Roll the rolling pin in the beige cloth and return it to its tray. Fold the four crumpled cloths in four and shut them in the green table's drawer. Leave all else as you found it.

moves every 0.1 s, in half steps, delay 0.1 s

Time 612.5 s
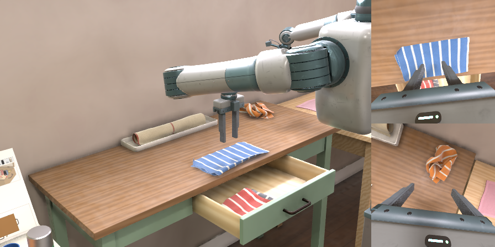C520 R601646771484597520566496575125e681558711 L534667664500600500577500563057e490586593

hold
hold
hold
L501508497
L501522496
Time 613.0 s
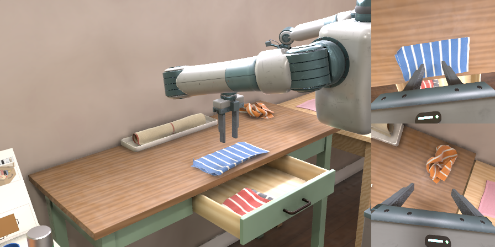C520 R600646770484597520566496575125e681558711 L534667664500600500577500563057e490587592

L501542496
L500558494500500500497e511530501
L503568495500502500497e513532502
L503568495
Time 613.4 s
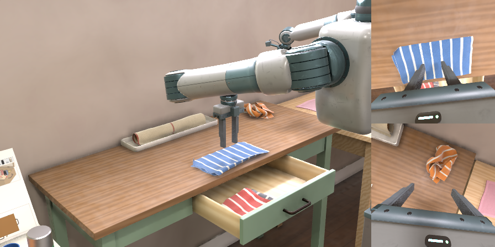C520 R600646770484597520566496575125e681558711 L534674664500600500577500563054e490590592

L504560494
L501546496502500499500
L501528496
hold
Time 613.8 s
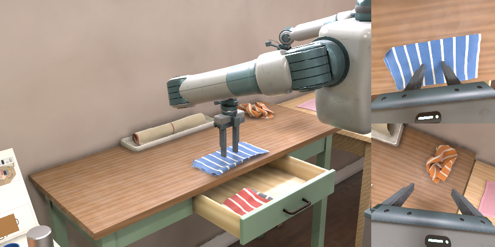C520 R600646770484597520566496575125e680558711 L535684663500600500578500563054e492595592

hold
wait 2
L501500497
L501504497
L501506496
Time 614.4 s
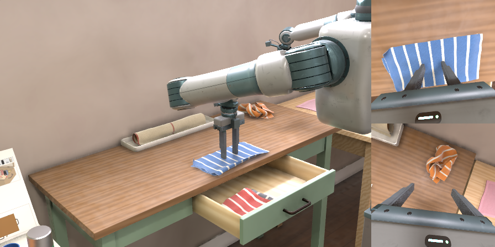C520 R600646770484597520566496575125e680558711 L535685663500600500578500563054e493596592

L499508496
L499508496
L499510498
L501508497
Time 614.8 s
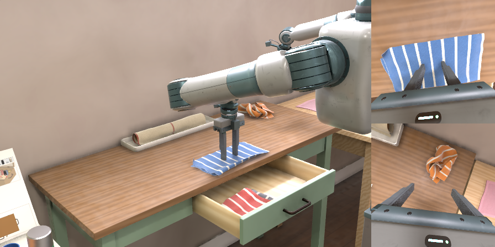C520 R600646770484597520566496575125e680558711 L535687663500600500578500563054e493597592

L501510497
L501508497500500500494
hold
L501506496
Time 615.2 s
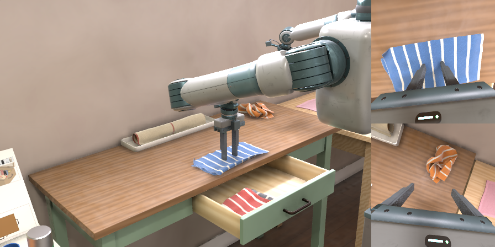C520 R601646770484597520566496575125e680558711 L535687663500600500578500563049e493597592

hold
L501506496500500500492
hold
hold
hold
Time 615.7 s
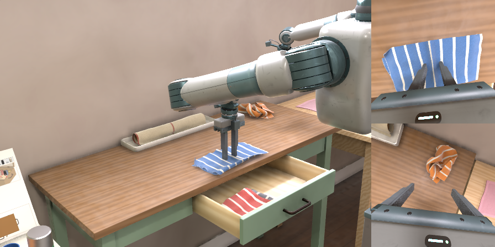C520 R600646770484597520566496575125e680558711 L535687663500600500578500563041e493597592

L501506496500500500493
hold
hold
hold
L501506496500500500493
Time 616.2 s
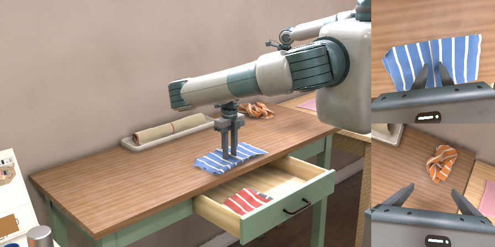C520 R600646770484597520566496575125e680558711 L535687663500600500578500563034e493597592

hold
hold
hold
L499506496500500500492
hold
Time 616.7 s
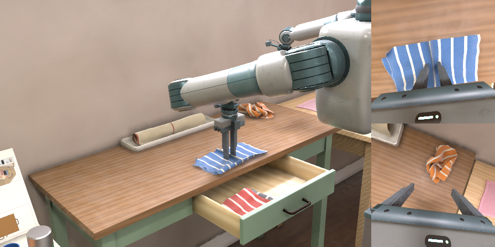C520 R600646770484597520566496575125e680558711 L535687663500600500578500563020e493597592

hold
hold
L498506494500500500493
hold
hold
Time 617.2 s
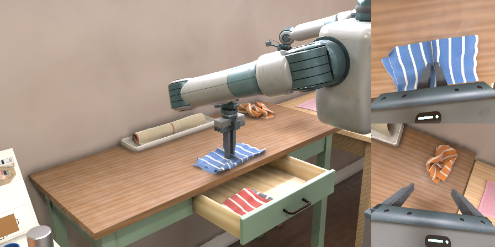C520 R601646770484597520566496575125e680558711 L535687663500600500578500563014e493597592

hold
L501506496500500500494
hold
L501506496
hold
L501506496500500500495
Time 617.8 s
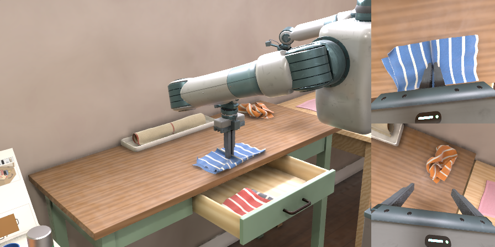C520 R600646770484597520566496575125e680558711 L535687663500600501578500563007e493597592

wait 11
L500502494
L500496494
L500476494499498498500
L500454494
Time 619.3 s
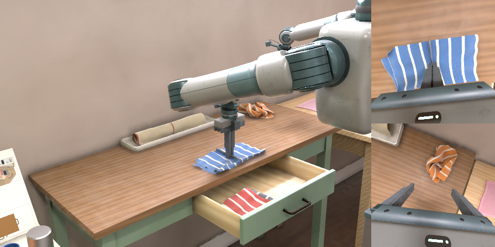C520 R600646770484597520566496575125e680558711 L535687663500600501578500563002e493597592

L501428496
L501416496
L501416496
L503424495e492458507
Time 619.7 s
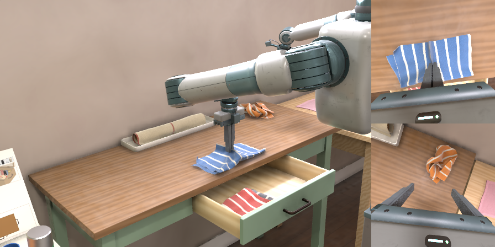C520 R600646770484597520566496575125e681558711 L535678663500600501577499563002e491593591

L503430497499500498500e490458503
L507436496
L510438497501500496500
L514442498
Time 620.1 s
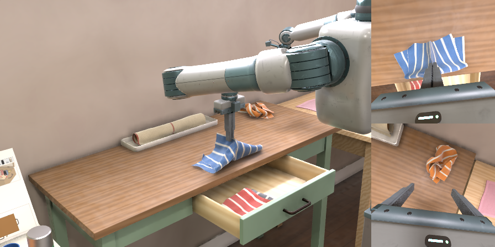C520 R600646770484597520566496575125e680558711 L535666663501600501577499563002e489586591

L517442501503500497500
L521446499503500497500
L523448501503500497500
L525448500503500497500
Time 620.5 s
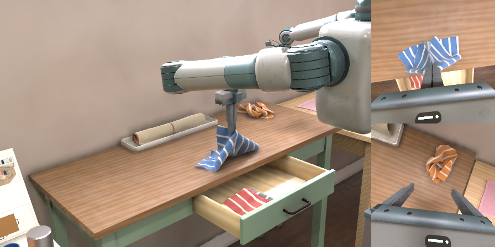C520 R600646770484597520566496575125e680558711 L538657663503600501577497563002e488582592

L528450501503500495500
L528454501
L523462501503500497500
L519470500
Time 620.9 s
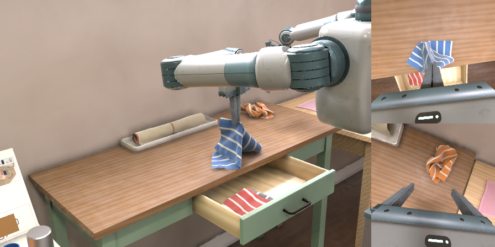C520 R600646770484597520566496575125e680558711 L542650664505600503577494563002e488578593

L512480498501500497500
hold
hold
hold
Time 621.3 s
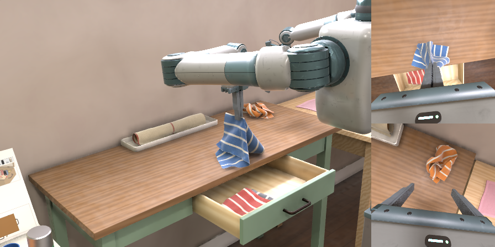C520 R600646770484597520566496575125e680558711 L545646664506600504577493563002e489577594

hold
hold
hold
hold
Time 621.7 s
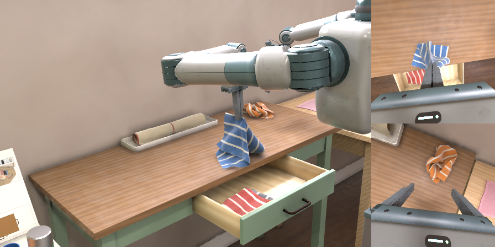C520 R600646770484597520566496575125e680558711 L545646664506600504577493563002e489577594

hold
hold
hold
hold
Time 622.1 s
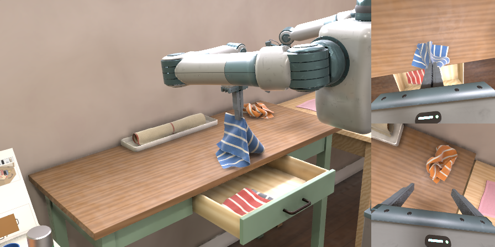C520 R600646770484597520566496575125e680558711 L545646664506600504577493563002e489577594

hold
R495500478497504499492 L506512492499500503500
R489502459495506497483 L512526486499500504500
R484504444492508496500e484494501 L517540480498500507500e513514513
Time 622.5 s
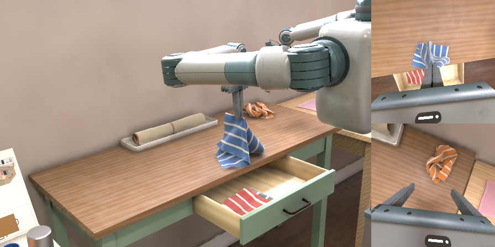C520 R600646770484597520566496575117e680558711 L545646664506600504577493563002e489577594

R482506439492510496492e482492502 L516544478496500508500
R481508437492510496500 L516546478496500508500
R479508435490510495495 L516548478496500508500
R477508436491510497500 L515556476500500506500
